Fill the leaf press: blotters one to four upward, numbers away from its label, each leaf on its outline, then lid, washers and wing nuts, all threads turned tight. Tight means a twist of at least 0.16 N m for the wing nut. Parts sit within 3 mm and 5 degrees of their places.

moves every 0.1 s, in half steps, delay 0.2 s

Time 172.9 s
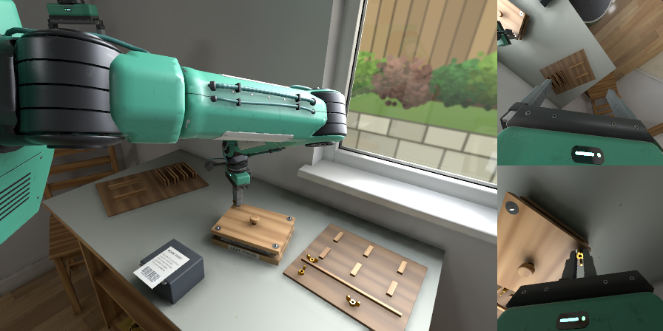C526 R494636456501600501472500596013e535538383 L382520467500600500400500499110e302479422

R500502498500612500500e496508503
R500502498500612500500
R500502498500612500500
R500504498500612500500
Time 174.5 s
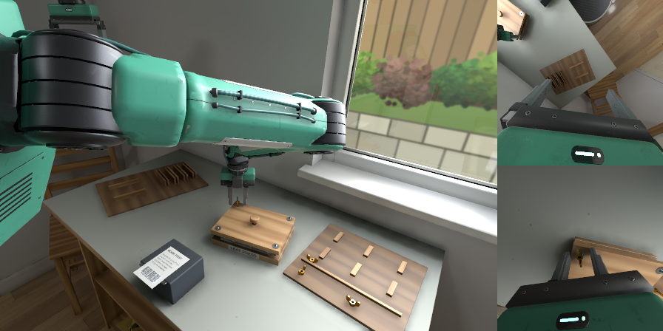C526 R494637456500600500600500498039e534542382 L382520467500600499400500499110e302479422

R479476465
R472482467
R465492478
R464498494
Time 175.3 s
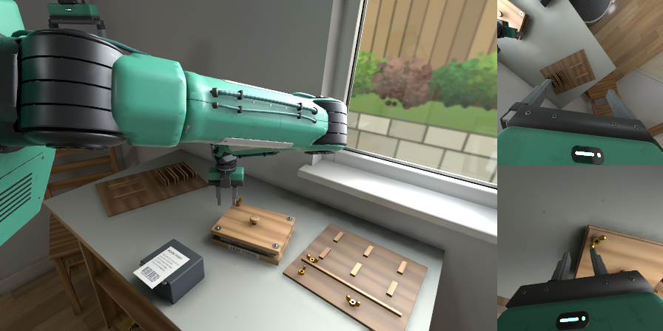C526 R484634451500600500600500498039e535542382 L382520467500600500400500499110e302479422

R508496541
R520498531
R530498521
R535498504
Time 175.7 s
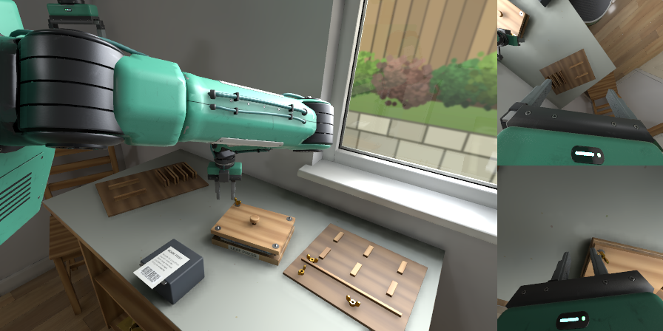C526 R484634460500600500600500498039e530543388 L382520467500600500400500499110e302479422

R536496487
R527498471
R517498460
R504498453
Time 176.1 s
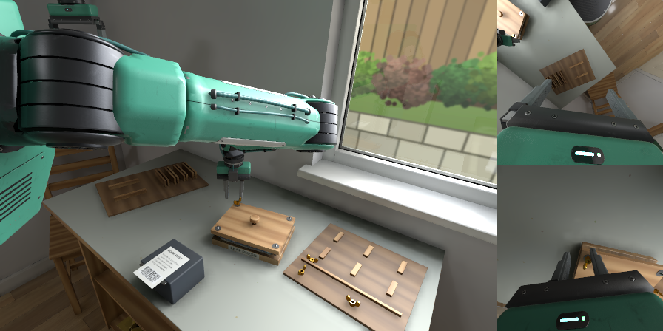C526 R491634461500600500600500498039e532543386 L382520467500600500400500499110e302479422

R491498453500500500500e513488483
R477498462e505492495
R467498476
R462500491
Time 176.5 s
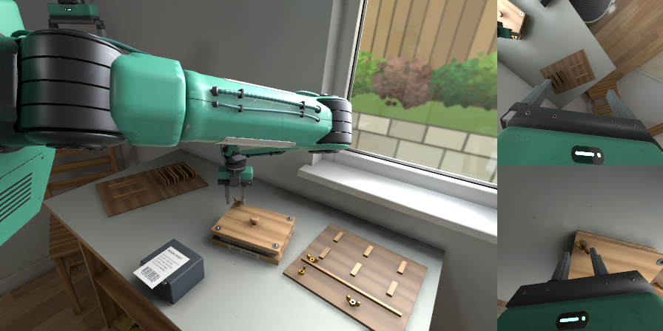C526 R492634452500600500600500498039e536540380 L382520466500600500400500499110e302479422

R460498505
R465498523
R476498537
R491498542
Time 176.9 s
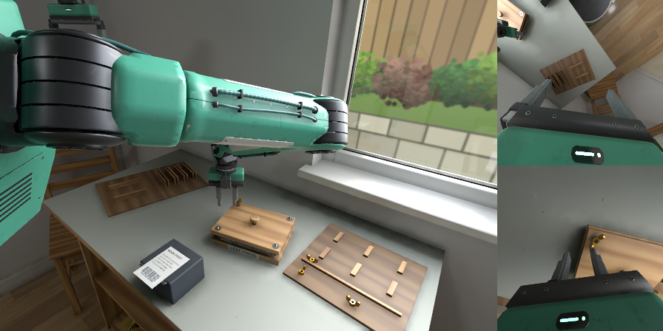C526 R484634451500600500600500498039e535541382 L382520467500600500400500499110e302479422

R506496542
R519496535
R529498523
R533498504
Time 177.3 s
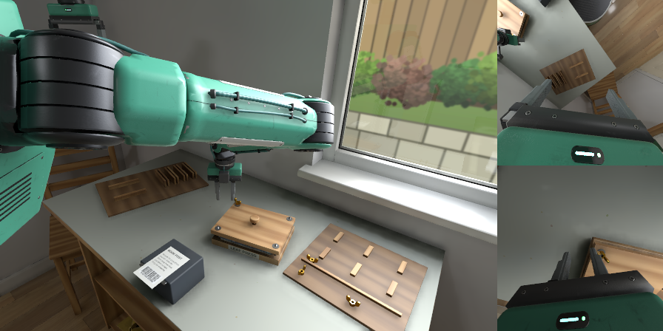C526 R484634460500600500600500498039e531543387 L382520467500600500400500499110e302479422

R535498490
R532498474
R521498462
R506498454
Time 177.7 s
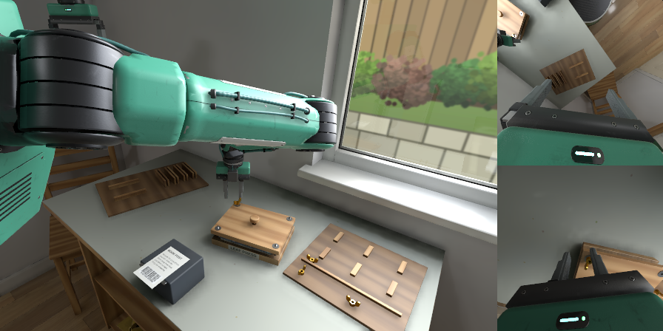C526 R491634461500600500600500498039e532543386 L382520467500600500400500499110e302479422

R493498452
R478498459
R468498471
R461498489
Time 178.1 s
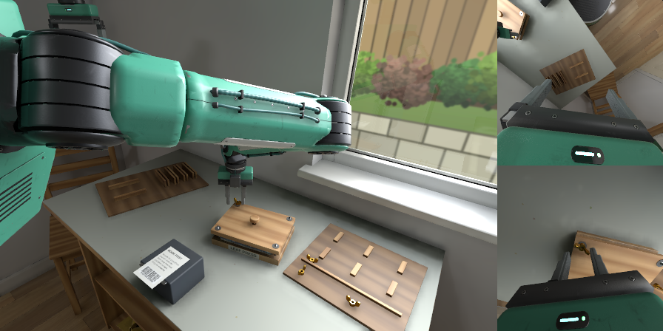C526 R492634452500600500600500498039e536541380 L382520467500600500400500499110e302479422

R460498505
R465498523
R476498533
R489496541e476504535
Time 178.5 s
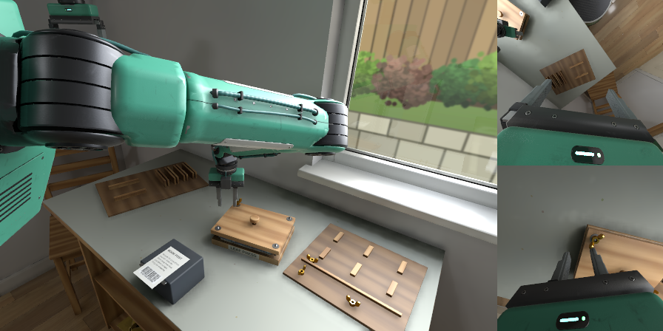C526 R485635451500600500600500498039e535542381 L382520467500600500400500499110e302479422

R502496544
R517498536
R529498523
R534498508
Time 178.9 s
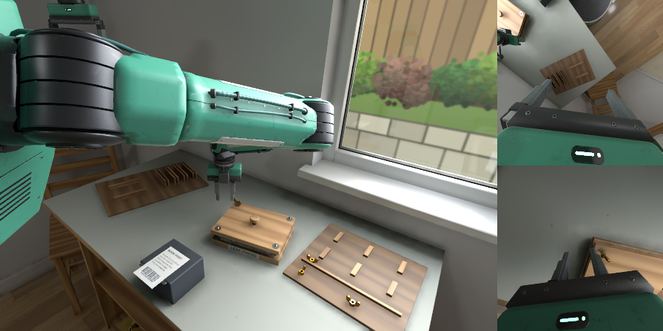C526 R483635460500600500600500498039e531543387 L382520467500600500400500499110e302478422

R535498494
R532498476
R521498462
R508498454
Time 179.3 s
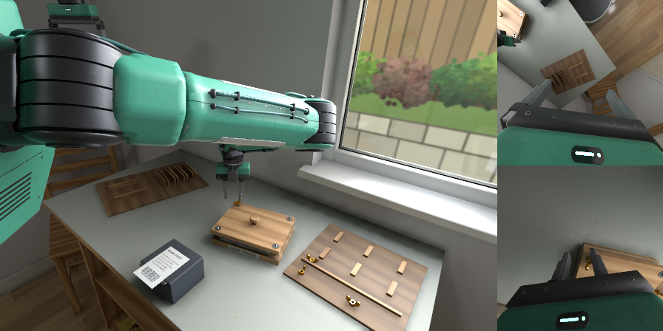C526 R491635461500600500600500498039e531543386 L382520467500600500400500499110e302478422

R495498452
R482498457
R470498469
R461498487
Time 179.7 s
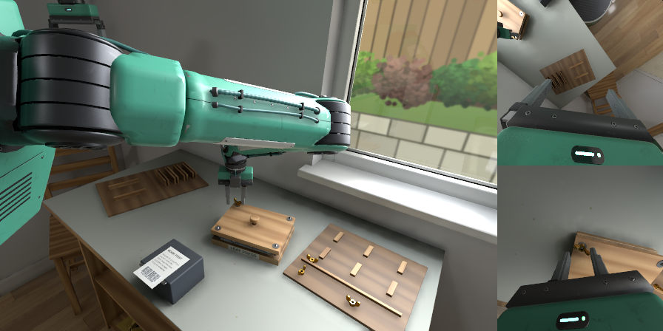C526 R492635452500600500600500498039e536541380 L382520466500600500400500499110e302479422

R460498503
R465498519
R473498531
R491496538
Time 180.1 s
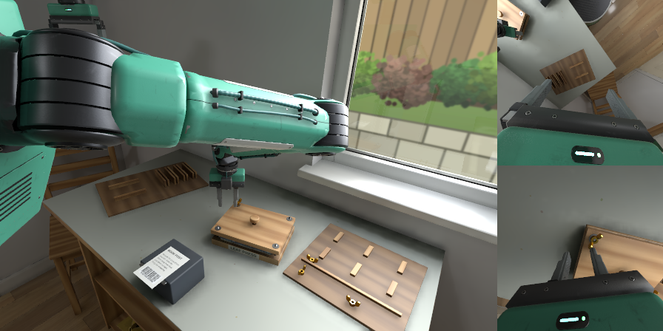C526 R485635451500600500600500498039e535542381 L382520467500600500400500499110e302479422

R503494536e483500528
R504482522
R502474502
R511478492
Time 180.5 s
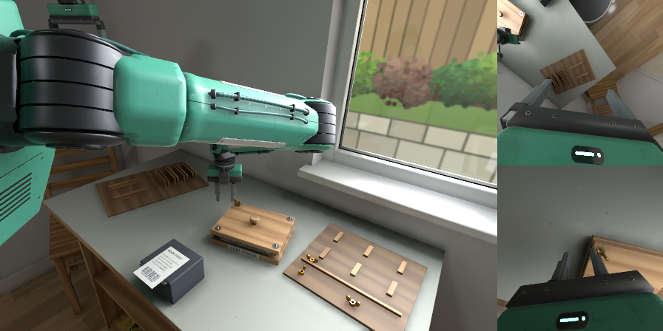C526 R483634458500600500600500498039e531543386 L382520467500600500400500499110e302479422

R524492489
R542500486
R552502486
R535500490
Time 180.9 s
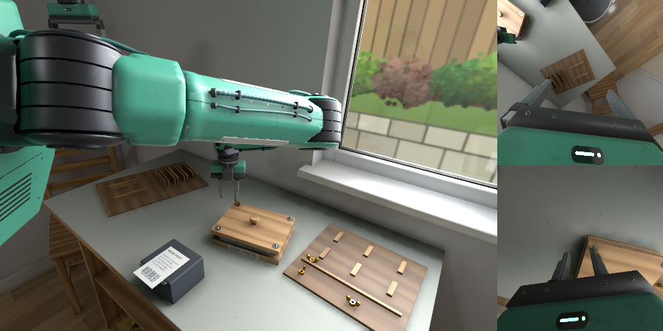C526 R488631457500600500600500498039e533541385 L382520466500600500400500499110e302479422

hold
R498498498
hold
hold
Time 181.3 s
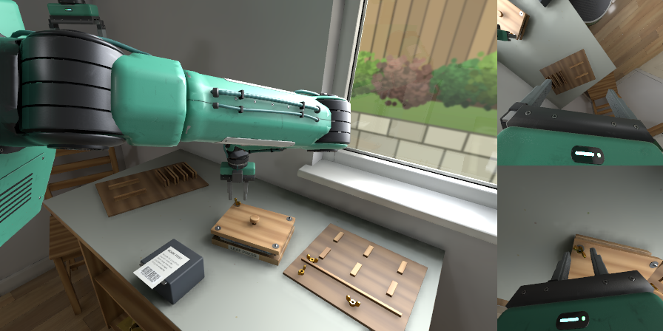C526 R494632456500600500600500498039e536540381 L382520467500600500400500499110e302479422

hold
R500508498500486500500
R500518498500474500500
R498522498500470500500
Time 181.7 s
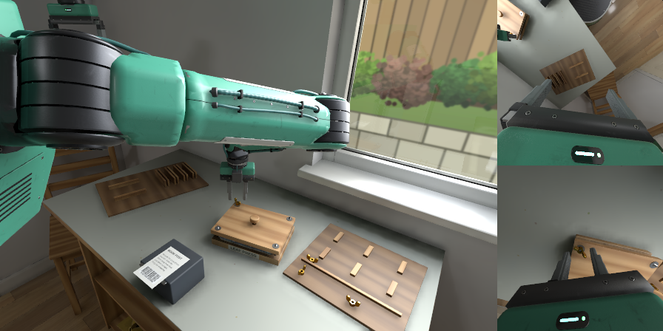C526 R494632456500600500600500500039e536540381 L382520467500600500400500499110e302479422

R497520496502472500473
R497510496502482500500
R498500498500494500500
hold
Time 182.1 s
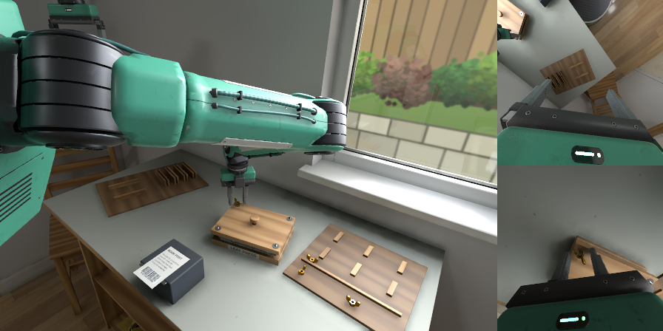C526 R494637456500600500598500521029e535542382 L382520467500600500400500499110e302479422

R498496498500508500500
R498496498500540500500
R498496498500574500500
R498496498500590500500e497502505
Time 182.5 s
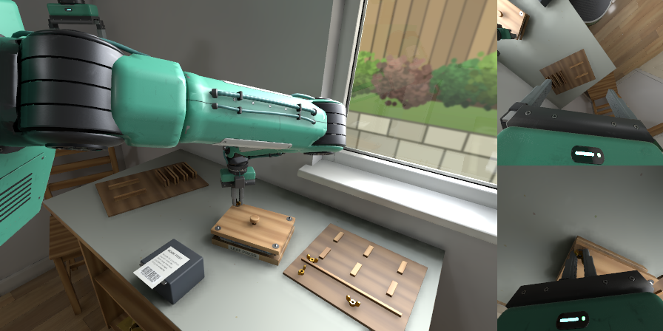C526 R494637456500600500599500516013e535542382 L382520467500600500400500499110e302479422

R498496498500594500500
R498496498500594500500
R498496498500594500500
R498496498500594500500
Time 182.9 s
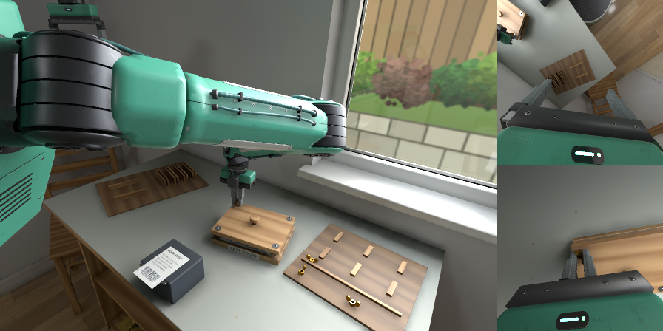C526 R494637456499600500587501450013e535543381 L382520467500600500400500499110e302479422

R498496498500588500500
R498496498500554500500
R498496498500520500500
hold
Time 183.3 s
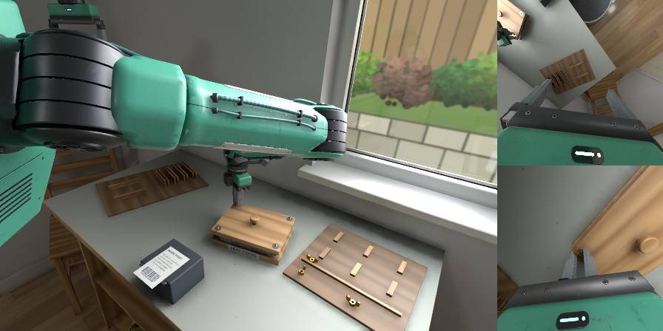C526 R494637456499600501540501408015e535545380 L382520467500600500400500499110e302479422

hold
R498496498500502500514
hold
hold
hold
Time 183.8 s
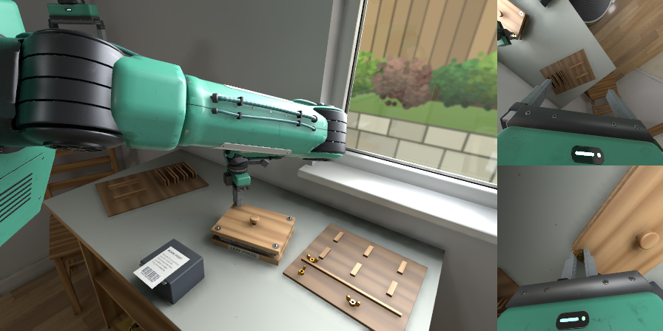C526 R494637456500600500537501407017e535545380 L382520467500600500400500499110e302479422

hold
hold
R498470498
R498438498
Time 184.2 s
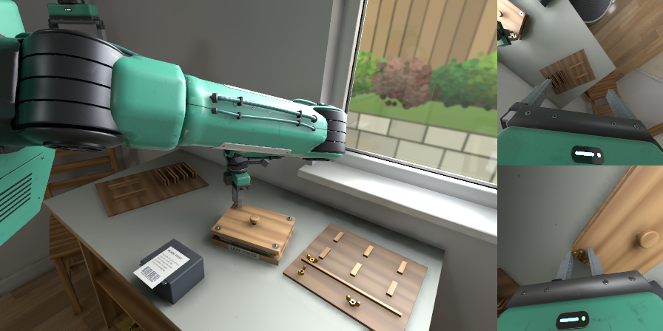C526 R494637456500600500536501407030e535545380 L382520467500600500400500499110e302479422

R499412496500498500500e513460496
R497398494500496500500e515456493
R496392487
R493400473500496500500
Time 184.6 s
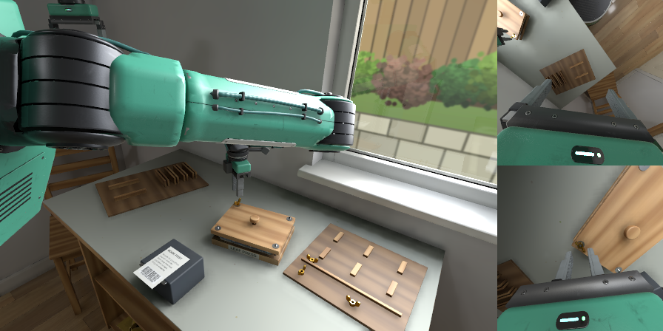C526 R494623456499600501537501407030e537540379 L382520467500600500400500499110e302479422

R491428441
R492460410500498500500
R496484391498498500500
R506496389498496500500
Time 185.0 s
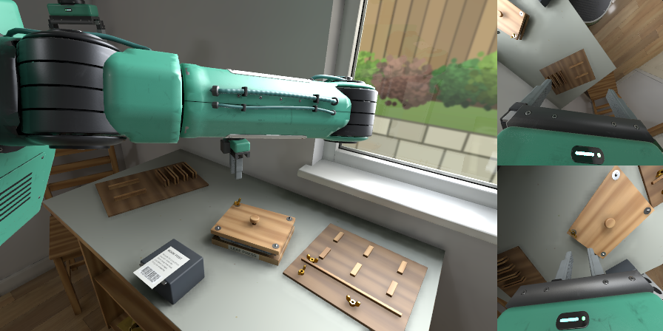C526 R493605447499600501539501408030e542532371 L382520467500600499400500499110e302479422

R517510391
R524520396500498500500
R533530401500496500500
R542536407
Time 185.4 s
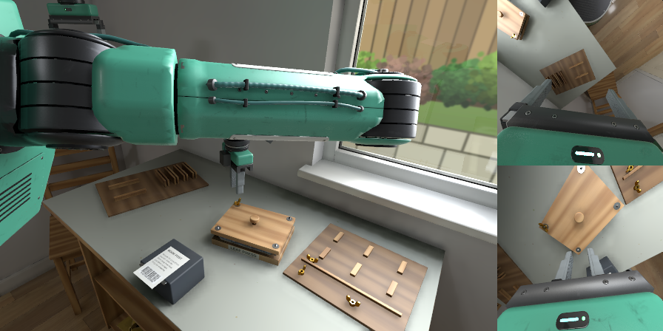C526 R495605423500600501541501409030e548526353 L382520466500600500400500499110e302479422

R550542416498498500500
R555548423498498500500
R563552432500496500500
R568556441
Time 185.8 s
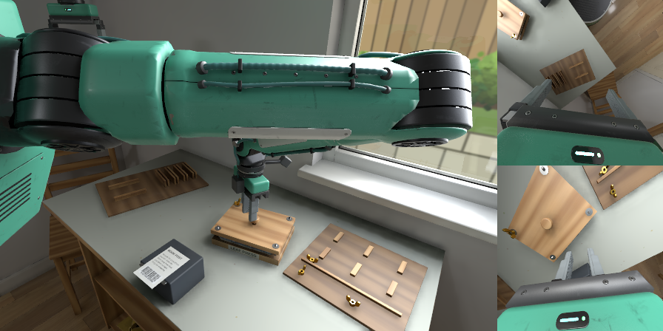C526 R505614404500600501543501410030e551518336 L382520466500600500400500499110e302479422

R575558452500498500500
R579560463500498498500
R582560481500496498500
R582556493
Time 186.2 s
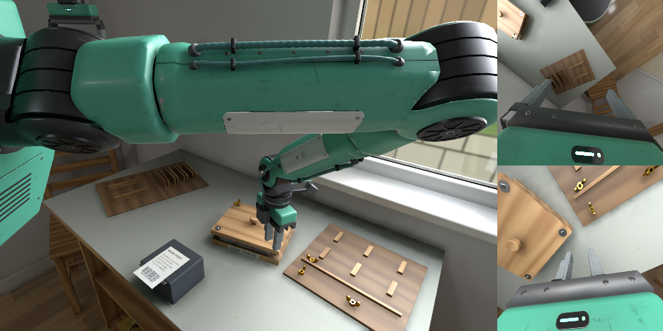C526 R521627392500600501545501411030e551512327 L382520467500600500400500499110e302479422

R570544504500498500500
R550528507
R525512504
hold
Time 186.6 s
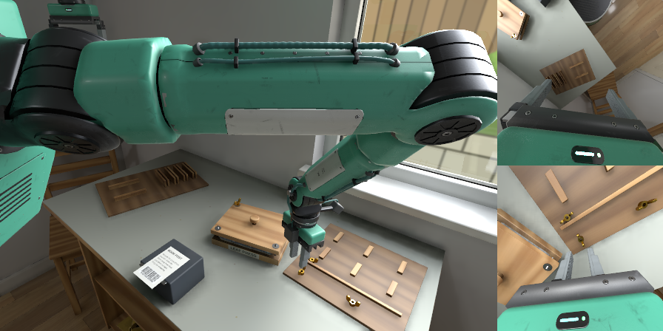C526 R538638391500600500547501412030e551514329 L382520467500600500400500499110e302479422

R498496498
hold
hold
hold
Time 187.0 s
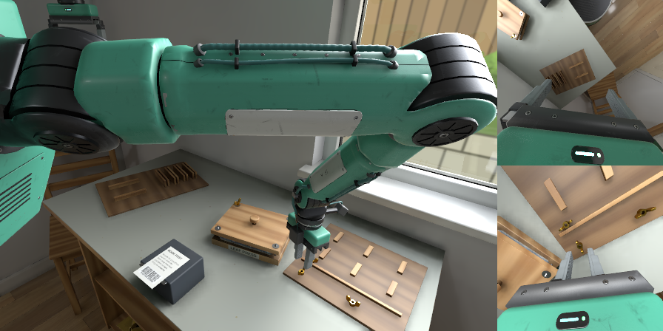C526 R540639391500600500547500412030e551515330 L382520467500600500400500499110e302479422

R500518500
R500534500
R500536498
R500528498
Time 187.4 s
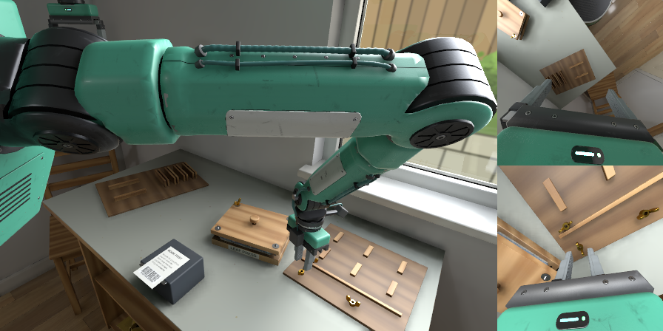C526 R540642392500600501547500412030e551516331 L382520467500600500400500499110e302479422

R498520498
R498514498
R498508498
hold
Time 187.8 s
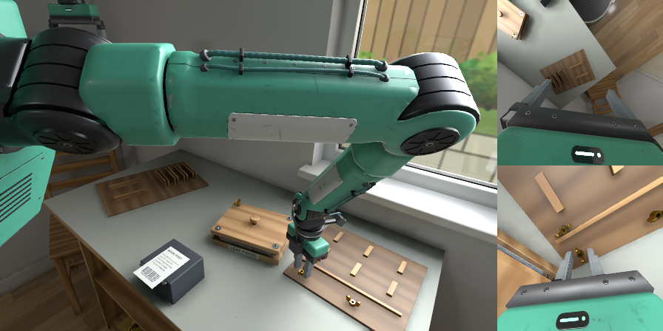C526 R540649392500600500547500412030e551520335 L382520467500600500400500499110e302479422

hold
R497496496500498500470
hold
R498498498
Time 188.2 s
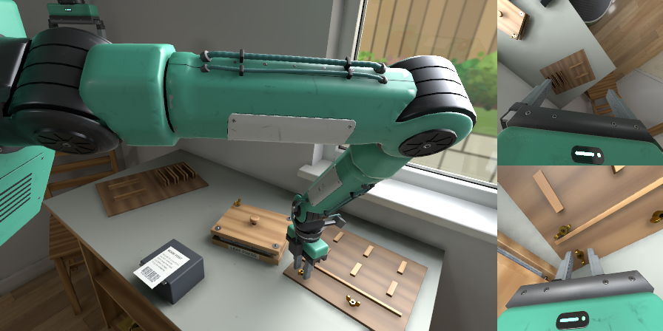C526 R540650392500600501547500412030e551520336 L382520467500600500400500499110e302479422

hold
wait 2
R498472498500492500500
R498450500502480500500
R496452501502452500500
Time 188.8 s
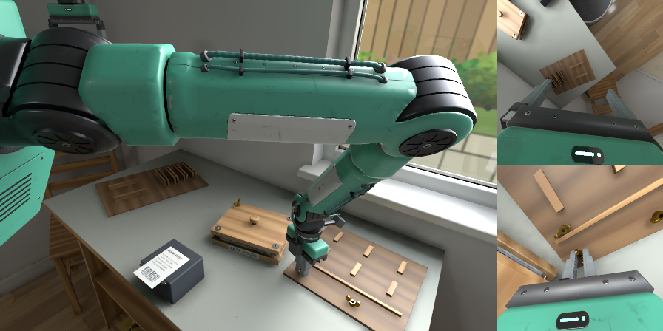C526 R540649392500600500548500412012e551520336 L382520467500600500400500499110e302479422

R490468502500424500500
R487476506500410500500
R485478509500404500500
R484478511500402500500e499504496 Le504500501
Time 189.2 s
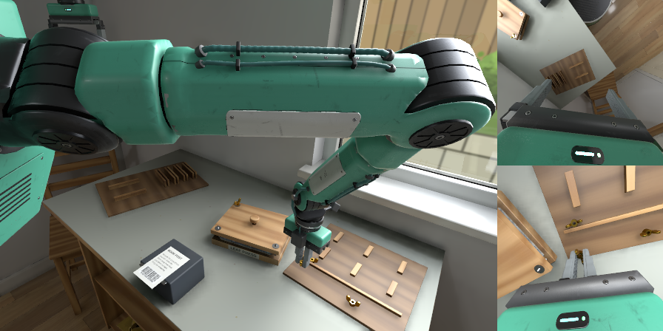C526 R540641392500600501575500434012e551516332 L382520466500600500400500499110e302479422

R483480509500402500500
R482480511502402500500
R481482508500404500500
R480482512500404500500
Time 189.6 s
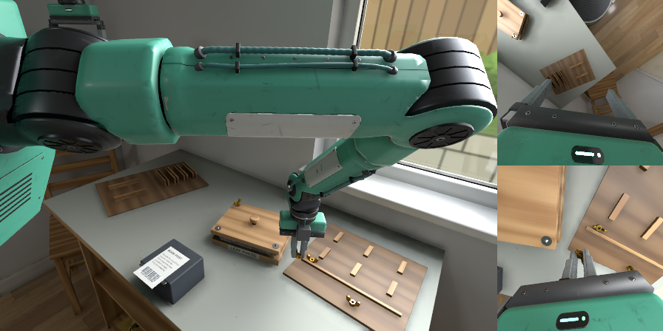C526 R536636395500600500600500502012e551515331 L382520467500600500400500499110e302479422

R480484512500402500500
R480484512502402500500
R480486512500402500500
R480486512500402500500
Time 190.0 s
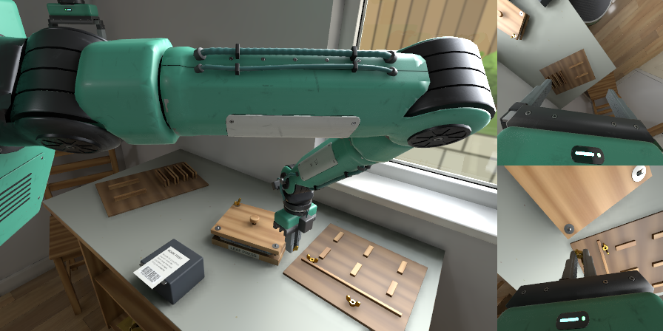C526 R533633398501600500572500569012e551515331 L382520467500600500400500499110e302479422

R478486512500402500500
R478486512500402500500
R478488512500404500500
R480490512500408500500
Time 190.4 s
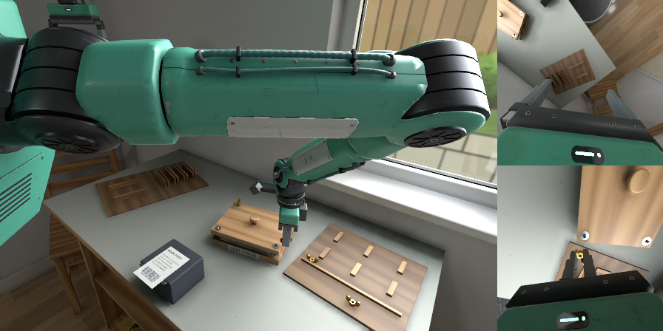C526 R528630401501600500506500600012e551516333 L382520467500600500400500499110e302479422

R480490512500414500500
R483492509500434500500
R489496504500456500500
R494498501502478500500
